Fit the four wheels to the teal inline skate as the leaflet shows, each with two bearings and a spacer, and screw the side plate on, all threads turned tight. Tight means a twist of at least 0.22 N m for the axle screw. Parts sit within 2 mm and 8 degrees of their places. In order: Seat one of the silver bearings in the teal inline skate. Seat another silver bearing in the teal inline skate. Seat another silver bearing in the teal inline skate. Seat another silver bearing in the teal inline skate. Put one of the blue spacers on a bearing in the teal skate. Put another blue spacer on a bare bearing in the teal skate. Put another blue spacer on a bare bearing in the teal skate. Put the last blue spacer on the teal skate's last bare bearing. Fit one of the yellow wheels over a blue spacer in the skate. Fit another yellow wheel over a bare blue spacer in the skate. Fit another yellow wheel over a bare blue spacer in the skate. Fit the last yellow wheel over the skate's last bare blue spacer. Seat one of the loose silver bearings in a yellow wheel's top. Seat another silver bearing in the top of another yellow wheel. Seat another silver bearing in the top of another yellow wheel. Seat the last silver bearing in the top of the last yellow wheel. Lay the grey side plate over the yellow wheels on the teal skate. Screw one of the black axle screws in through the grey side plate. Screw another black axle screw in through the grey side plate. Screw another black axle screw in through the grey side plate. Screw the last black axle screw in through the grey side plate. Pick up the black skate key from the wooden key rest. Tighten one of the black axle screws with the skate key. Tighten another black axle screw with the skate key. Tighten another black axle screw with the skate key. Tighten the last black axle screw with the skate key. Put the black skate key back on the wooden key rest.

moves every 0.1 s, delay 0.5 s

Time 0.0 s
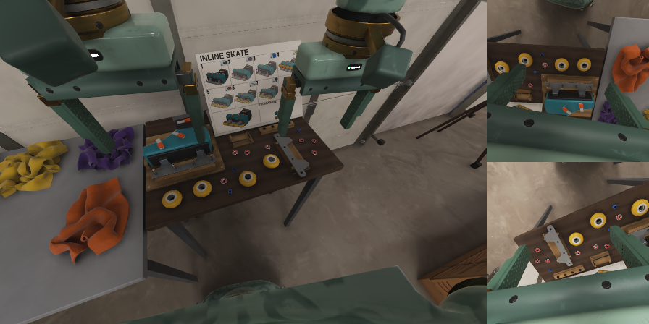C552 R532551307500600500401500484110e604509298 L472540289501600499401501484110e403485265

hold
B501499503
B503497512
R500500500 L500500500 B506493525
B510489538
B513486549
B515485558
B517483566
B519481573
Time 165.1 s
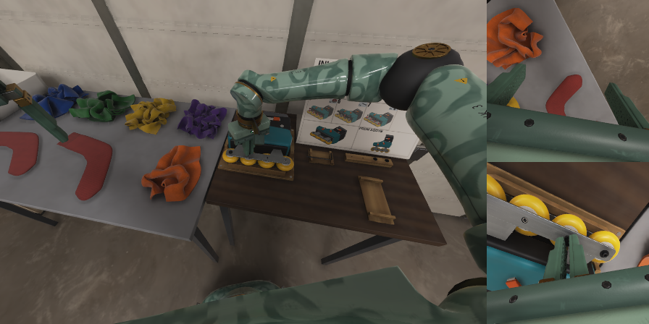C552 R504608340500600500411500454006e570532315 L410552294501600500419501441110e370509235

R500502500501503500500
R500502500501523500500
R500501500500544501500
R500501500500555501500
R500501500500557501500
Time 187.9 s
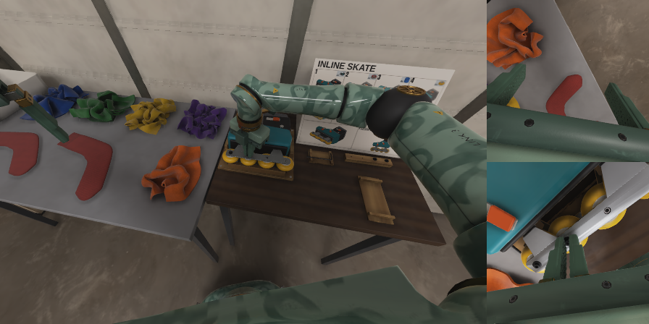C552 R504610340500600500571500430006e572548314 L410552294501600500419501441110e370510235

R499501499500535501500
hold
hold
R500501500500500500500
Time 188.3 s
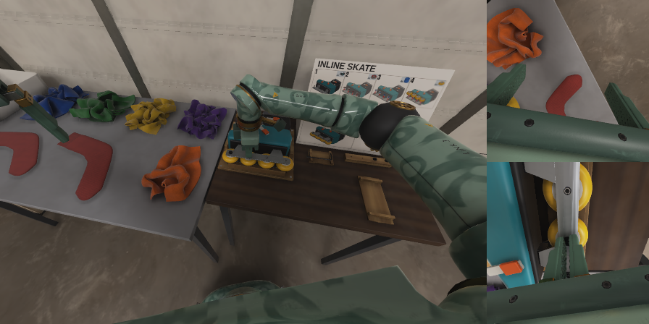C552 R504610341500600500492500400006e572555312 L410552294501600500419501441110e370510236

hold
R500501499500499500520
hold
R499500500
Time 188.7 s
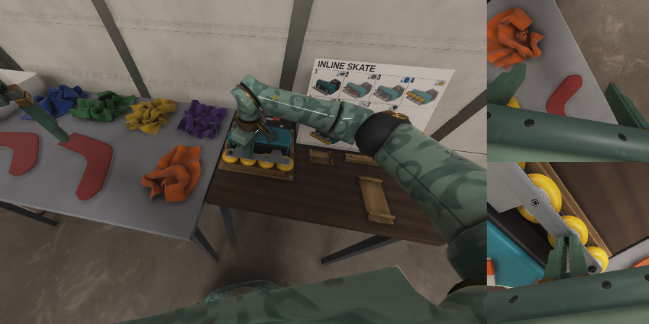C552 R504610341500600500442500418006e571558311 L410552294501600500419501441110e370510236

hold
R501497500
R503484499
R509470500500497500500
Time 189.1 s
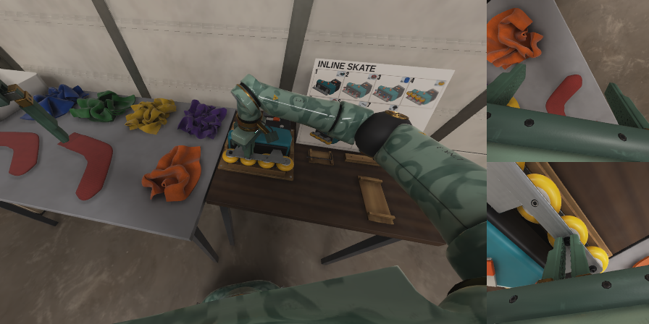C552 R504610341500600500442500419024e571558311 L410552294501600500419501441110e370510236

R530472501500486500500
R552485502500475500500
R565496502500467500500
R568503502499462500500
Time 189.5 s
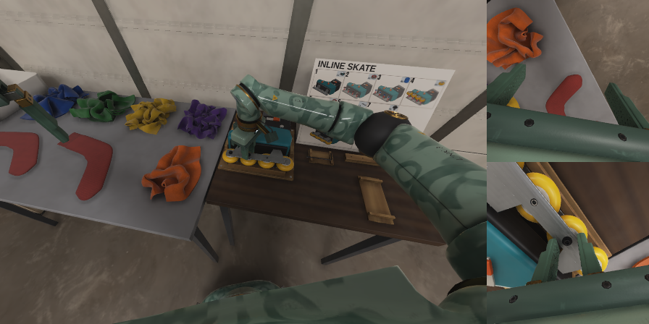C552 R504610341500600500443500418026e571558311 L410552294501600500419501441110e370510236

R569506501499458499500
R569506501499456499500
R569506502499454499500
R568506502499453500500
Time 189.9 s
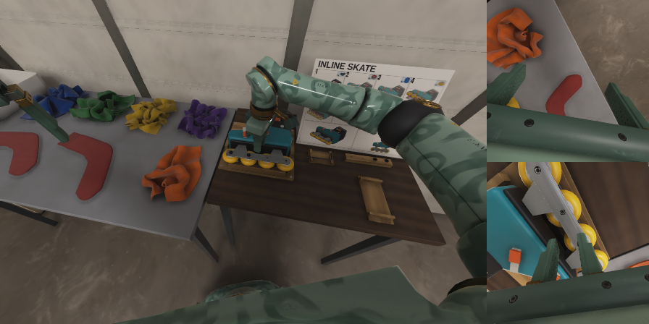C552 R516601341500600501459500409026e583551311 L410552294501600500419501441110e370510236

R568506502500452500500
R567505502500452500500
R568506502500452499500
R568506502500453499500
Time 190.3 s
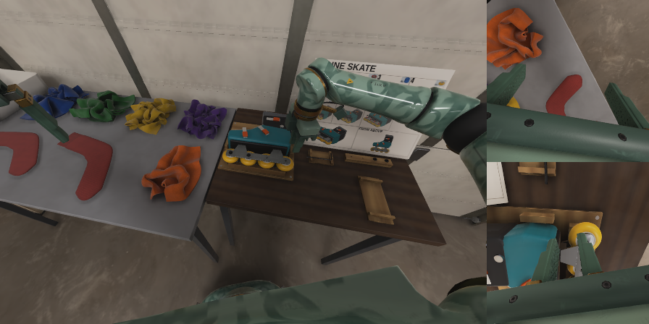C552 R545602342500600500518500402026e606546301 L410552294501600500419501441110e370510236

R568506502500455500500
R568506502500458500500
R566509501500462499500
R561512501500467499500
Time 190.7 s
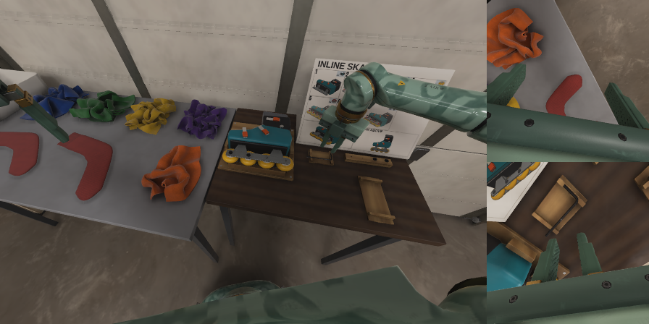C552 R574605344499600500577501436026e621542288 L410552294501600500419501441110e370510236

R540519501500477499500
R520525501500487499500
R505518500500494499500
hold
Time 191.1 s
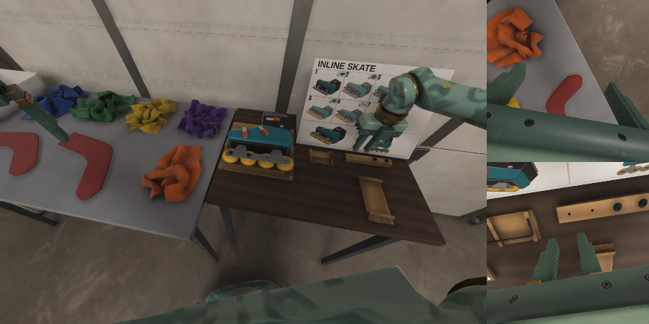C552 R602608345499600500600501495026e628540278 L410552294501600500419501441110e370510236

R499500500
hold
R500500500
R500504501
